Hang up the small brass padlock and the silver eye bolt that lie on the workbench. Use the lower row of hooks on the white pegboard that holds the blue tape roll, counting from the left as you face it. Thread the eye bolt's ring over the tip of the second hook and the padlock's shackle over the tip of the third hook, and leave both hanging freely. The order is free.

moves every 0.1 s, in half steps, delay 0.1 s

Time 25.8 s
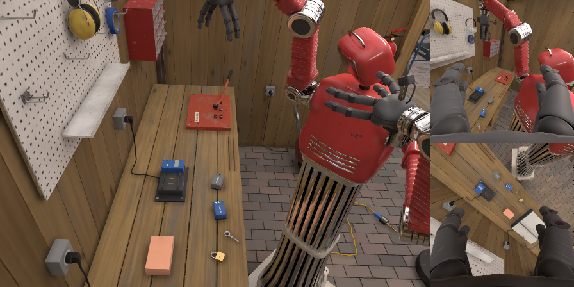C539 R506594525500600500570500429126t518426647i518574647m482574647r482426647e576575511 L590591422461507592591489539126t518574647i518426647m482426647r482574647e641663377

R501498502 L503498501
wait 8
R499498503
R483508511508506503500t500504500i500496500m500496500r500504500
R460524523516514508500t500507500i500493500m500493500r500507500
R431540537529520512500t500510500i500491500m500491500r500509500
R413550551538520513500t500510500i500490500m500490500r500510500 L498498501
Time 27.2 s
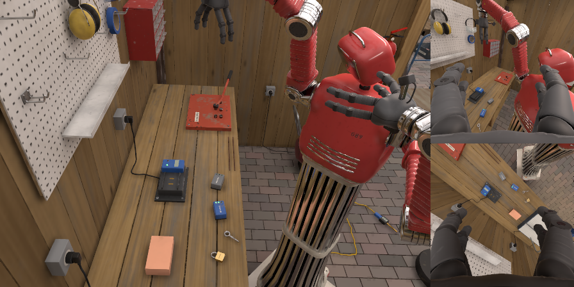C539 R500597529496600508565509425120t518432647i518568647m482568647r482432647e573577509 L590591422461507592591489539126t518574647i518426647m482426647r482574647e641663377

R404558565547516513500t500508500i500490500m500490500r500510500e442538463
R402562577555510512500t500506500i500489500m500489500r500511500e441546461
R408566581558498509500t500505500i500489500m500489500r500511500e445554455
R410572582562486505500t500506500i500489500m500489500r500511500e449562450
R416580575564474502500t500507500i500489498m500489498r500511498
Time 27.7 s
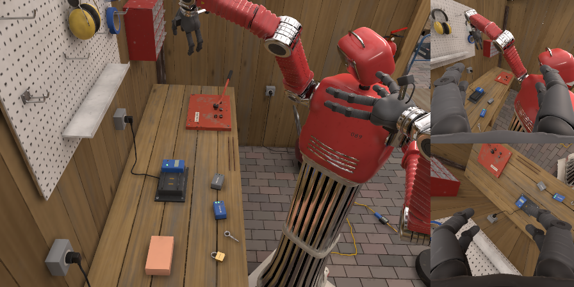C539 R474614549489585552557548434091t518444647i518552647m482552647r482448647e558588499 L590591422461507592591489539126t518574647i518426647m482426647r482574647e641663377

R423594570562464498500t500507500i500489493m500489493r500511493
R436606565556460494500t500508500i500489489m500489489r500511489
R450616564553458491500t500508496i500490486m500490486r500510486e481572447
R464618566551456492500t500509493i500491490m500491490r500509490
R475618571552454490500t500509490i500491495m500491495r500509495
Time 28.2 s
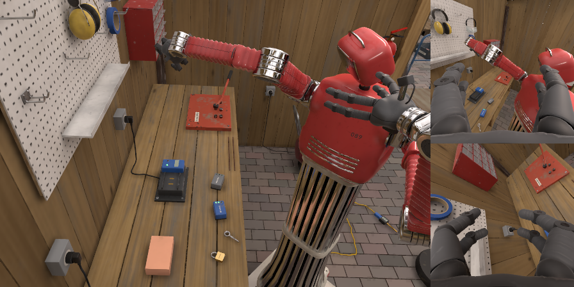C539 R455640567469550581573567487060t518457645i518533634m482533634r482467634e549606485 L590591421461507592591488539126t518574647i518426647m482426647r482574647e641663377

R484596567554458489500t500509488i500490498m500490498r500510498
R488574561552464490500t500509491i500494500m500494500r500506500
R491560551551466492500t500509495i500495500m500495500r500505500
R494544537549468493500t500507498i500497500m500497500r500503500
R495534526547470494500t500506499
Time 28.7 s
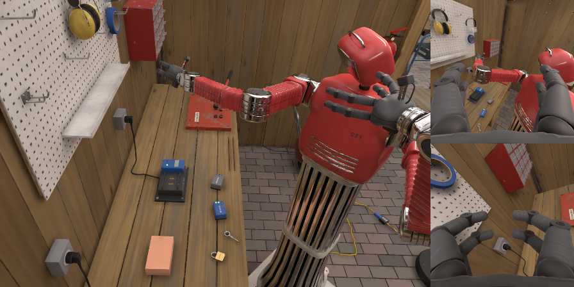C539 R450662583443515581574552543035t518472631i518523631m482523631r482477631e539637475 L589591422461507592591488539126t518574647i518426647m482426647r482574647e641663377

R496532517546472496500t500505500
R496532506544472497500t500504499i500498499m500498499r500502499
R496534500545472494500t500506498i500493497m500493497r500507497
R496532495545472494500t500502500i500501500m500501500r500499500e530674557
R498532490544472497500t500500501i500502501m500502501r500498501
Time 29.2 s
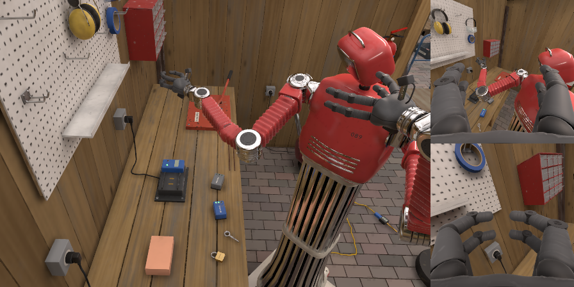C539 R448670584423488563560523577022t518480629i518518629m482518629r482482629e539684479 L590591421461507592591488539126t518574647i518426647m482426647r482574647e641663377

R499532487542472498500
R499528487542472498500
R497516486546474501500
R494508485547474504500
R494502479544472508500
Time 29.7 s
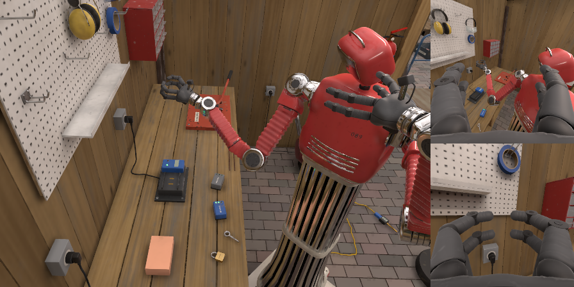C539 R446676579411469533539487591026t518479631i518521631m482521631r482479631e552724504 L590591422461507592591488539126t518574647i518426647m482426647r482574647e641663377

R496496465541472509500
R497494451537470511500
R499492440533468512500e550524676
R506488426523466510500e539504655
R514484412513466510500e530486641
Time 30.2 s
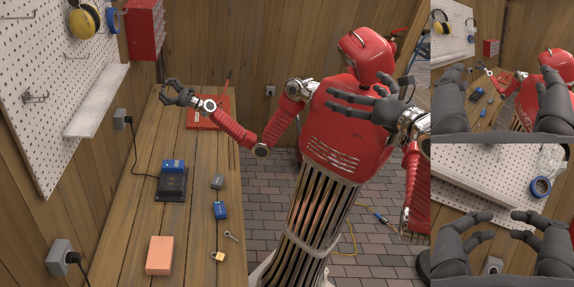C539 R445675565411455496517459589026t518479631i518521631m482521631r482479631e567740548 L590591422461507592591489539126t518574647i518426647m482426647r482574647e641663377

R517484411506468508500e518470640
R519490425502472506500e509472602
R522490437502474504500e503490533
R523488439501476502500e501506480
R524488432501474502500e499512461
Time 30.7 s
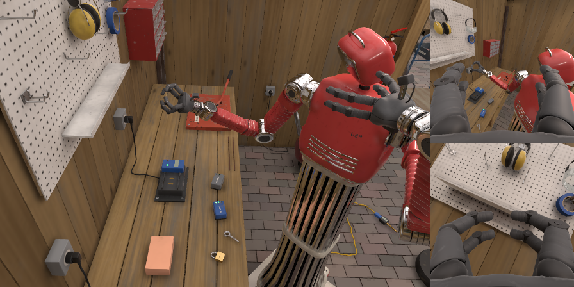C539 R450673544417452471495455589026t518479631i518521631m482521631r482479631e571736574 L590591422461507592591489539126t518574647i518426647m482426647r482574647e641663377

R538490409498466501500e503510471
R556490389496456500500e507508484
R568494386491454495500e512504497
R577498386490452491500e514502507
R584500388488452486500
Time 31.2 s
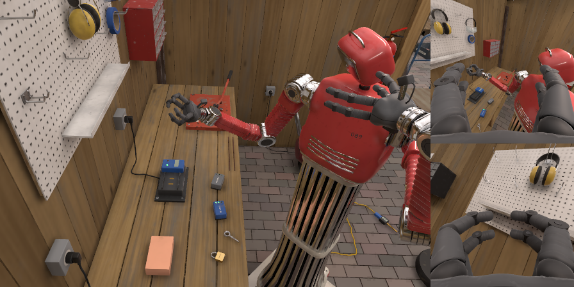C539 R463671517431451447464459584026t518479631i518521631m482521631r482479631e573738569 L590591422461507592591489539126t518574647i518426647m482426647r482574647e641663377

R589506390482454477500
R593512395478456468500
R589516405478460462500
R572522427480472461500e447422613
R549528452484482461500e445430581
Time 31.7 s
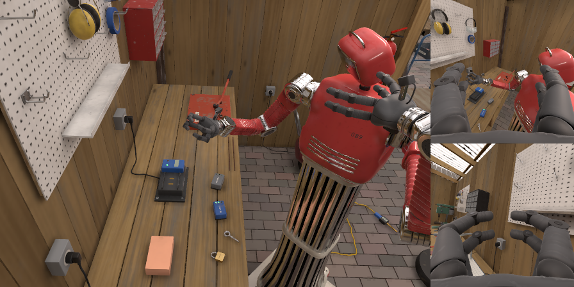C539 R487675488443456431427488567026t518479631i518521631m482521631r482479631e573733583 L590591421461507592591489539126t518574647i518426647m482426647r482574647e641663377

R536530461487488462500e458456539
R533536459488492460500e464472517
R530560453486498445500e464484497
R524590453489506431500e473504476
R511614463495516429500
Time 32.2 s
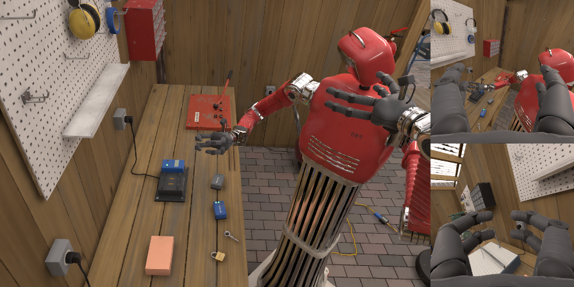C539 R495689477432474432427530562026t518479631i518521631m482521631r482479631e561721594 L590591422461507592591489539126t518574647i518426647m482426647r482574647e641663377

R505628470502522430500
R501634476507526439500
R501632482512528445500
R504634488514528451500
R508626494517528456500e548546426
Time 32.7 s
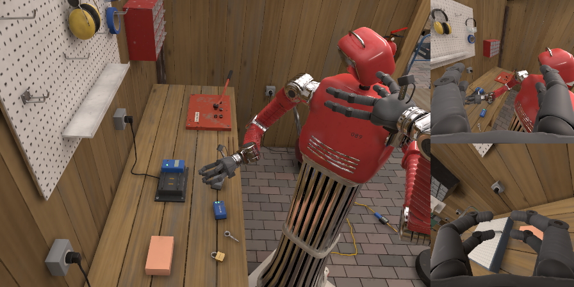C539 R496725470416521450470559575026t518479631i518521631m482521631r482479631e563731579 L590591422461507592591489539126t518574647i518426647m482426647r482574647e641663377

R516632498519530458500e558546420
R523634499520532459500e552538420
R530628501522532463500e542528424
R536632505525534462500e543522420
R544624506527534465500e539516421
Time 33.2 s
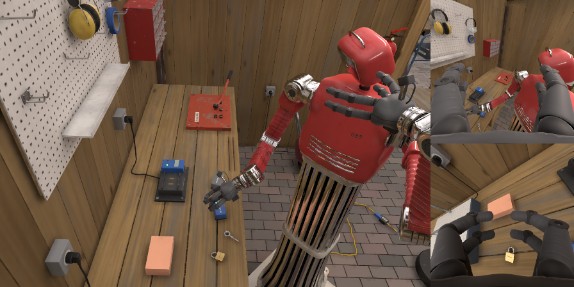C539 R501762470421558481514547587026t518479631i518521631m482521631r482479631e576742559 L590591422461507592591489539126t518574647i518426647m482426647r482574647e641663377

R555622508527534465500e537512420
R562610509528534467500e535508421
R567600510528532469500e533502422
R561580507524528475500e533498428
R553566508520524479500e539496432
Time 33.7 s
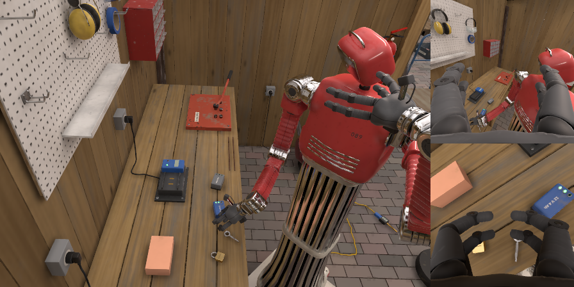C539 R517793473442579520550515585026t518479631i518521631m482521631r482479631e586744538 L590591422461507592591489539126t518574647i518426647m482426647r482574647e641663377

R544550506515518483500e530494447
R530532505510512487500
R514514503506506493500
hold
hold
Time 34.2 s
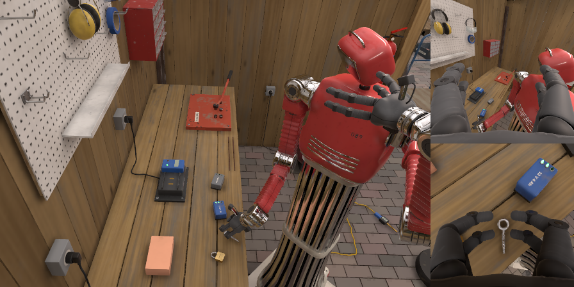C539 R526804475455582535561500579026t518479631i518521631m482521631r482479631e591743526 L590591422461507592591489539126t518574647i518426647m482426647r482574647e641663377

hold
hold
hold
R501496502
hold
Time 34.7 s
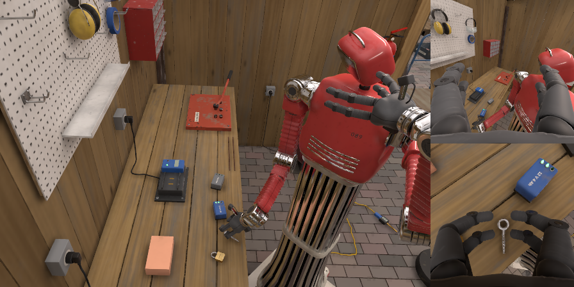C539 R526804475455582535561500579026t518479631i518521631m482521631r482479631e591743526 L590591422461507592591489539126t518574647i518426647m482426647r482574647e641663377

R501496502
hold
hold
R501500502t500501500
R503512501t500502499i500498499m500498499r500502499
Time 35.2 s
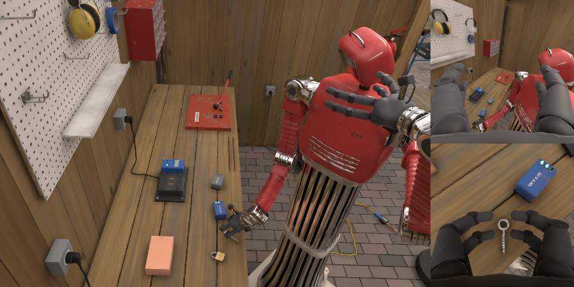C539 R526803475455582535561500579026t518479631i518521631m482521631r482479631e591743526 L590591422461507592591489539126t518574647i518426647m482426647r482574647e641663377

R504528500498502501500t500505498i500494497m500494497r500506497
R504536500t500501500i500499500m500499500r500501500
R504540500t500503499i500495498m500495498r500505498
R503534501t500498501i500502502m500502502r500498502
R501526502
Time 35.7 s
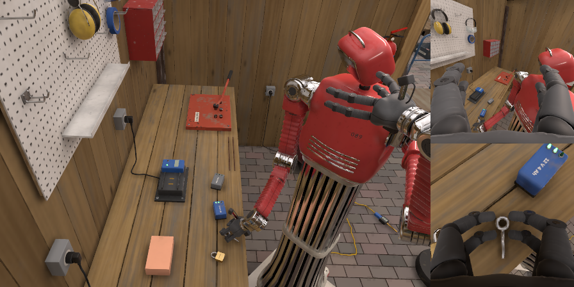C539 R526812475455582535562500579018t518483630i518517629m482517629r482483629e591743524 L590591422461507592591489539126t518574647i518426647m482426647r482574647e641663377

R501520502t500498501
R503516501
R502512499
R502512499
R503512501 L500498500
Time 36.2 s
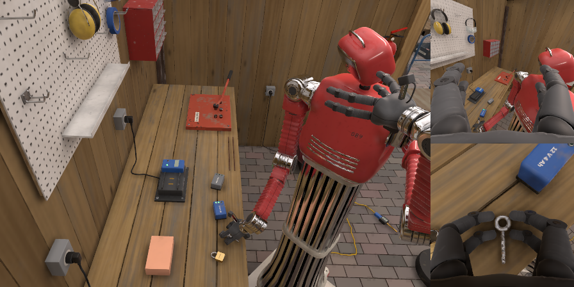C539 R526816475454582535562501579022t518481631i518519631m482520629r482482630e590742523 L590591422461507592591489539126t518574647i518426647m482426647r482574647e641663377

Rm500499502
hold
hold
R504500500t500502500i500498500r500500502
R504492500t500505500i500495500m500496502r500503502
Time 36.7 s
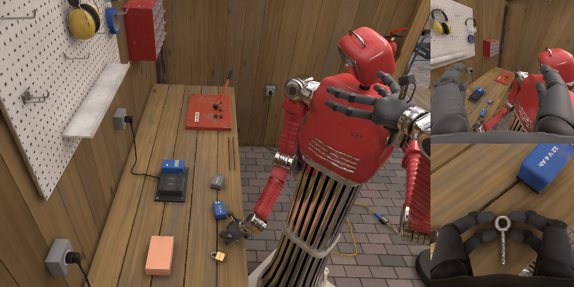C539 R526816475455582534561501579022t518481631i518519631m482520629r482482629e590742523 L590591422461507592591489539126t518574647i518426647m482426647r482574647e641663377

R503490501t500505500i500495500m500496501r500504501
Rt500504500i500495500m500495500r500505500
Rt500503500i500495500m500495500r500506500
Rt500503500i500495500m500495500r500506500
Rt500503500i500495500m500495500r500506500
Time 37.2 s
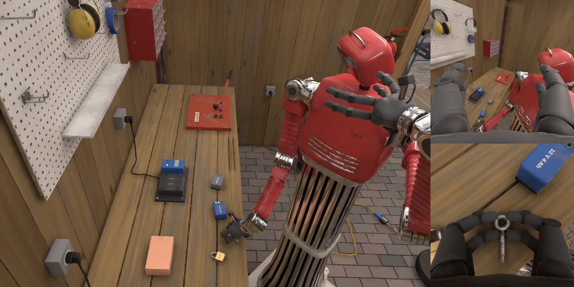C539 R526815475455582535561501579009t518487631i518512631m482513631r482488631e591743523 L590591422461507592591489539126t518574647i518426647m482426647r482574647e641663377

Rt500503500i500495500m500495500r500506500
Rt500504500i500495500m500495500r500506500
Rt500504500i500496500m500499500r500501500
R501498502t500504500m500499499
Rt500500499i500498499m500497498r500503498
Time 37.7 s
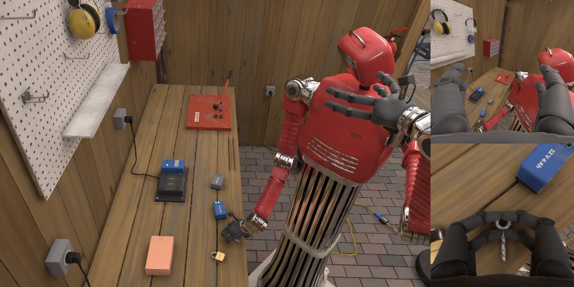C539 R527815475455582535561501579000t518492631i518506631m482510632r482492632e591743523 L590591422461507592591489539126t518574647i518426647m482426647r482574647e641663377

R500496500t500501498i500496497m500495497r500506497
R500488500e493500505
R501480502
R501468502
R501462502
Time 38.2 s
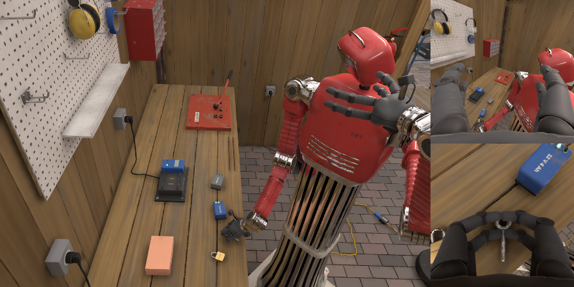C539 R526812475455582535561501579000t518492630i518505630m482510632r482492632e590743524 L590591422461507592591489539126t518574647i518426647m482426647r482574647e641663377

R500460500
R501466502
R501478502
hold
hold
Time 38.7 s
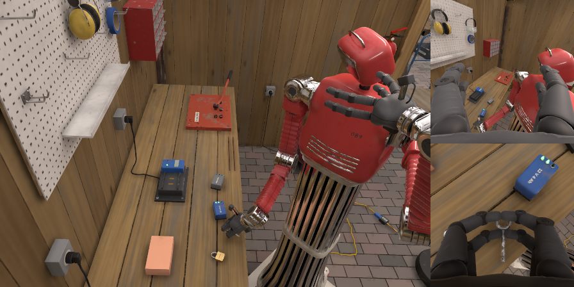C539 R526805475455582535561501579000t518492630i518505630m482510632r482492632e592743526 L590591422461507592591489539126t518574647i518426647m482426647r482574647e641663377

hold
Rt500512506i500502505
Rt500494509i500515507
Rt500482509i500515507
Rt500479506i500513506
Rt500488503i500509505
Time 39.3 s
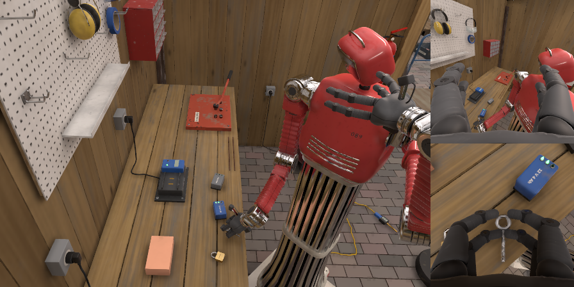C539 R526805475455582535561501579020t518483640i518518638m482510632r482492632e592743526 L590591422461507592591489539126t518574647i518426647m482426647r482574647e641663377

Ri500507504
Ri500506504
Rt500500499i500506503
hold
hold
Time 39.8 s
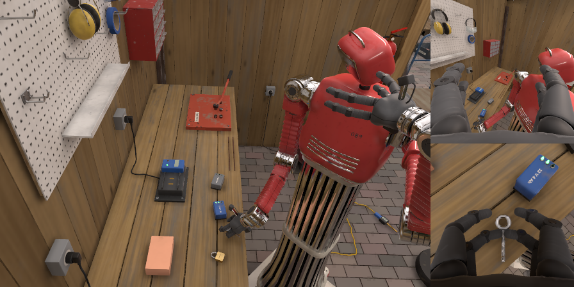C539 R526805475455582535561501579038t518476641i518530645m482510632r482492632e592743526 L590591422461507592591489539126t518574647i518426647m482426647r482574647e641663377

hold
R501478502501498502500
R501454502502496504500
R498428501500494506500
R493408503500492506500e518502506
R486396503501492508500e514502503
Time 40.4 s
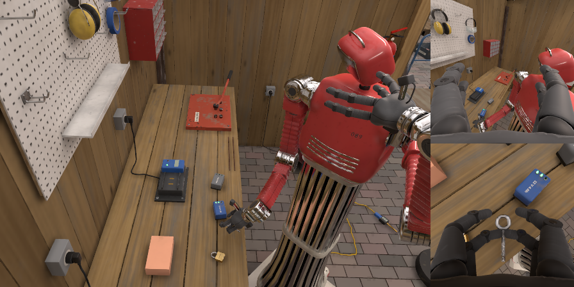C539 R526794475451580533559502581039t518476641i518530645m482510632r482492632e594743527 L590591422461507592591489539126t518574647i518426647m482426647r482574647e641663377

R484394504502492510500e505500502
R480388504502490510500e510498492
R477390507502490510500e505498487
R475394508502490510500e492498486
R473392507502490510500e484496483
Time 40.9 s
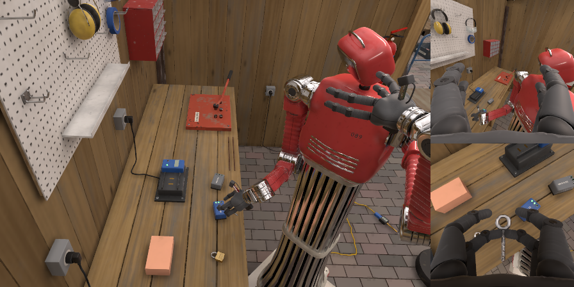C539 R520766476442576529551506586039t518476641i518530645m482510632r482492632e596743526 L590591422461507592591489539126t518574647i518426647m482426647r482574647e641663377

R471392508502490510500
R468396507502492510500e474494474
R466394507505492511500e466492471
R466398507504492509500e469490465
R463394509502490510500e462488466
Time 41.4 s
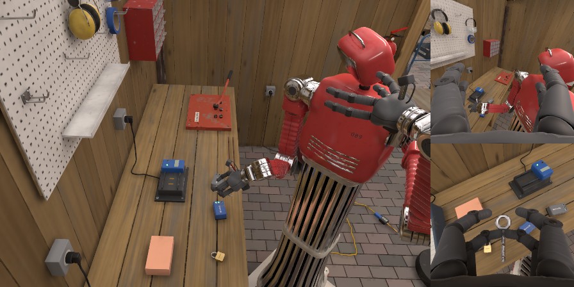C539 R512738478433570525542508590039t518476641i518530645m482510632r482492632e590742521 L590591422461507592591489539126t518574647i518426647m482426647r482574647e641663377

R463394509502490510500e455484464
R461396510503490512500e452480461
R461400510502492510500e453478459
R460396508502492510500e455470449
R458398508505492511500e469464439
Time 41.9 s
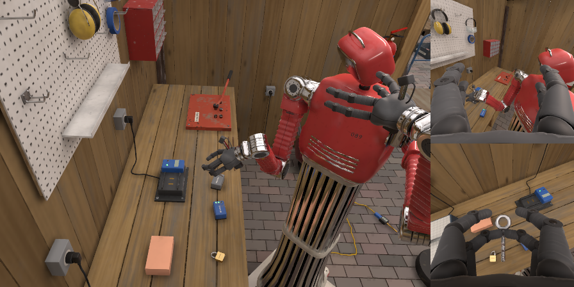C539 R501710480425563520534510594039t518476641i518530645m482510632r482492632e578737510 L590591422461507592591489539126t518574647i518426647m482426647r482574647e641663377

R456400509505490511500e472460438
R457402511502492510500e455458449
R456400509503492512500e442456459
R453400511503492512500e452450452
R450400510503490512500e453444454
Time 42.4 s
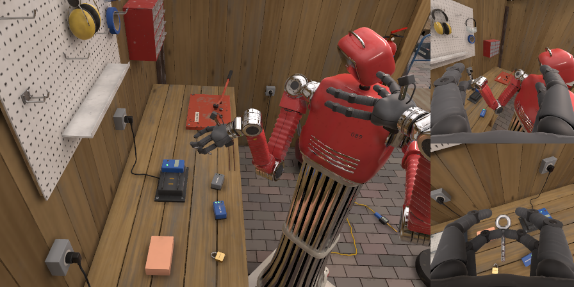C539 R488684482418555516525510596039t518476641i518530645m482510632r482492632e567726495 L590591422461507592591489539126t518574647i518426647m482426647r482574647e641663377

R452404509503492512500
R451404512505492511500
R447402513504492509500e451432466
R446404511502492510500e459430467
R447404507503490512500
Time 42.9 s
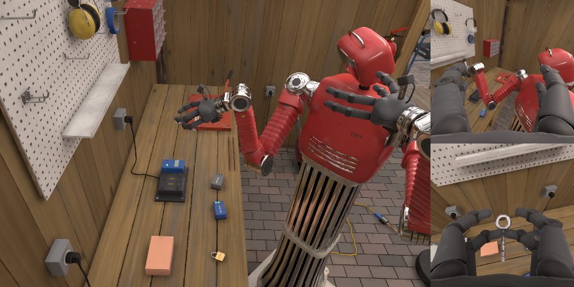C539 R474659484413548510517509598039t518476641i518530645m482510632r482492632e552709485 L589591422461507592591488539126t518574647i518426647m482426647r482574647e641663377

R445404509503492514500
R442408511503492512500
R438408512503492512500
R439412510503492512500
R437412511503492512500
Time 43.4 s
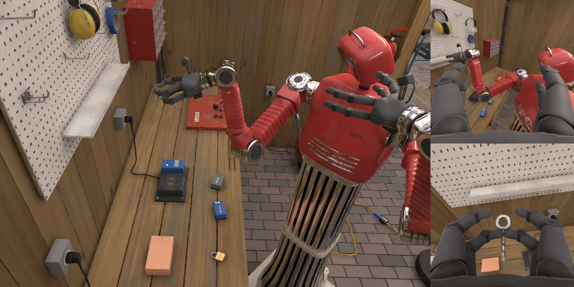C539 R457634486408538505509507599039t518476641i518530645m482510632r482492632e538691483 L590591422461507592591488539126t518574647i518426647m482426647r482574647e641663377

R435414509503492512500
R429416512503492512500
R427418511503492514500
R424424510503492514500
R419426509503492514500
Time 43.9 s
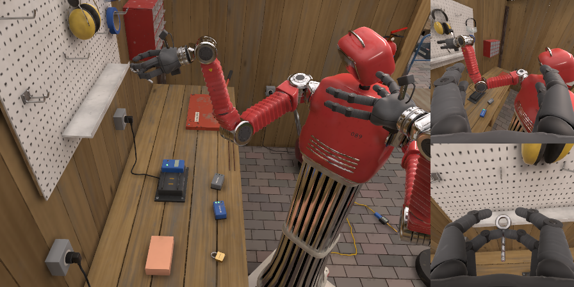C539 R438612488404529500501504600039t518476641i518530645m482510632r482492632e527673487 L590591422461507592591488539126t518574647i518426647m482426647r482574647e641663377

R419436509505492511500
R419446509505492511500
R427460506502494510500e486452519
R437472504501496508500e492456512
R454482499501496508500
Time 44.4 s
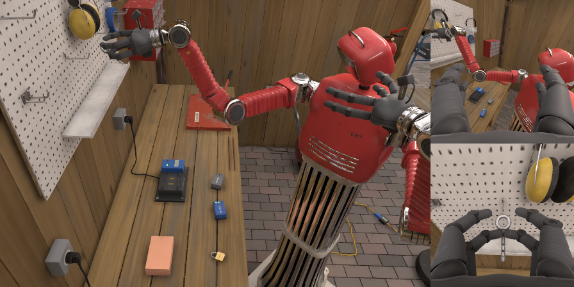C539 R417598490402521495495501600039t518476641i518530645m482510632r482492632e519656495 L590591422461507592591489539126t518574647i518426647m482426647r482574647e641663377

R468488500
R484494502
hold
R504498500501498502500
hold
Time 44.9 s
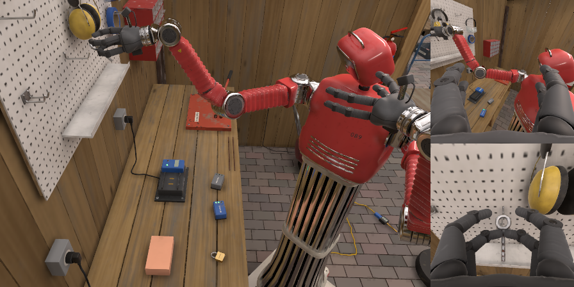C539 R410597490402518494494501600039t518476641i518530645m482510632r482492632e518651497 L590591422461507592591488539126t518574647i518426647m482426647r482574647e641663377

R503498501
hold
hold
R504496505
hold
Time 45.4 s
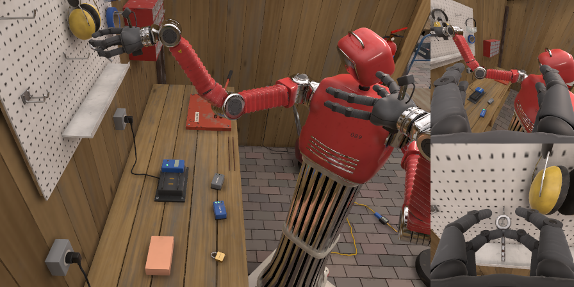C539 R410597489402517493493500600039t518476641i518530645m482510632r482492632e518652497 L590591422461507592591488539126t518574647i518426647m482426647r482574647e640663377

hold
R503496503
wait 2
R498500501
R495504498
R490510496
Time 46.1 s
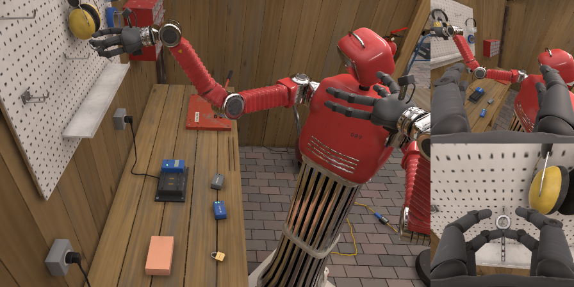C539 R410597489402517493493500600039t518476641i518530645m482510632r482492632e518652497 L590591422461507592591489539126t518574647i518426647m482426647r482574647e640663377

R486514497
R487516499
R487516501
R490516502499500503500
R493520503500500506500
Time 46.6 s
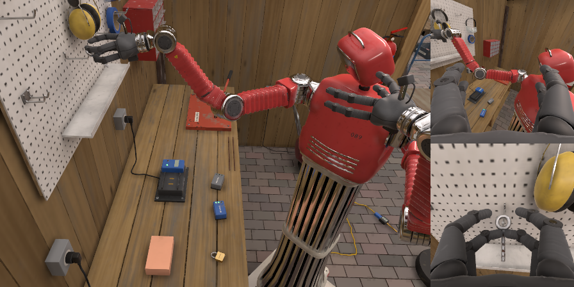C539 R406602488402517493493500600039t518476641i518530645m482510632r482492632e517653498 L590591422461507592591488539126t518574647i518426647m482426647r482574647e641663377

R492520501499500513500
R490516502498500520500
R486514502497500525500
R486510503498500527500
R488506503498500527500
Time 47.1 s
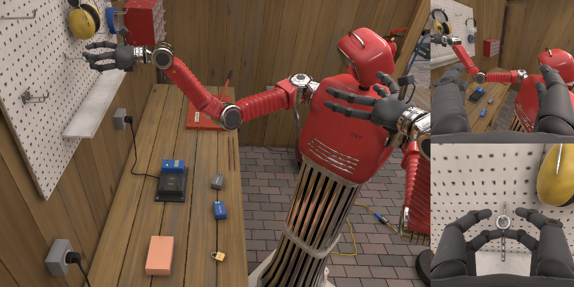C539 R403607488400501493493500600039t518476641i518530645m482510632r482492632e517664499 L590591422461507592591488539126t518574647i518426647m482426647r482574647e641663377

R488506503498500527500
R488506503498500527500
R490504502499500524500
R492502501498500520500
R494500502498500516500
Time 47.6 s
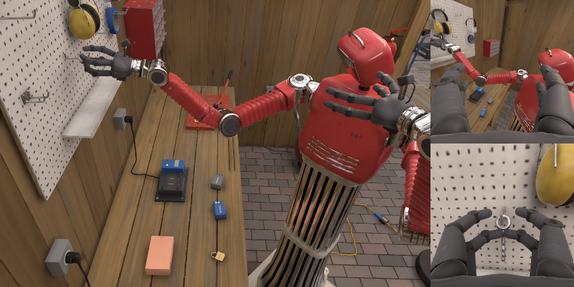C539 R399608488403478493493500600039t518476641i518530645m482510632r482492632e517675502 L590591422461507592591488539126t518574647i518426647m482426647r482574647e641663377

hold
hold
hold
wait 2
R503494501
hold
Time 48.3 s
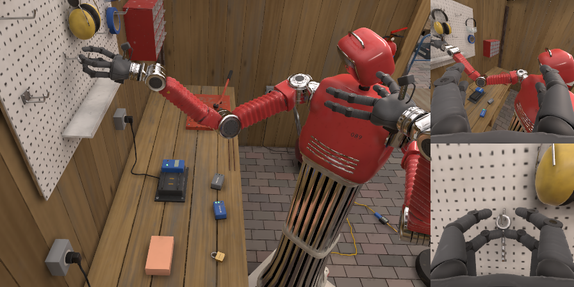C539 R398608488404473493493500600039t518476641i518530645m482510632r482492632e517677503 L590591422461507592591488539126t518574647i518426647m482426647r482574647e641663377

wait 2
Rt500501500i500501501m500497499r500503499
R501500502t500500501i500501500m500499500r500501500
Rt500499500i500500501m500501500r500499500
Rt500498500i500500502
R503496503i500501502m500502500r500498500
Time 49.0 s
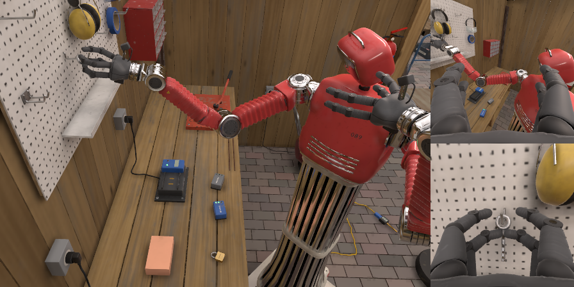C539 R398609488404473493493500600040t518476642i518531645m482510632r482492632e517677503 L590591422461507592591488539126t518574647i518426647m482426647r482574647e640663377

Rt500498495i500508501m500507499r500494499
Rt500497493i500515500m500513499r500488499
Rt500497493i500518500m500514499r500483499
Rt500498495
Rt500500497i500507499
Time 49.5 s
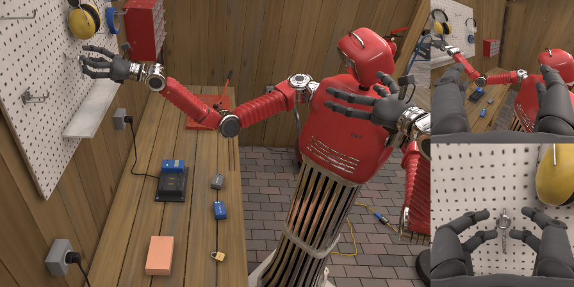C539 R398609488404473493493500600056t518472635i518544647m482522631r482481631e517677503 L590591422461507592591488539126t518574647i518426647m482426647r482574647e640663377

Rt500501498i500502499
Ri500499499
Rt500501499
R512498502t500495501i500505500m500506501r500494501
R531500502t500492503i500507500m500508504r500492503
R555504501i500505500r500493503
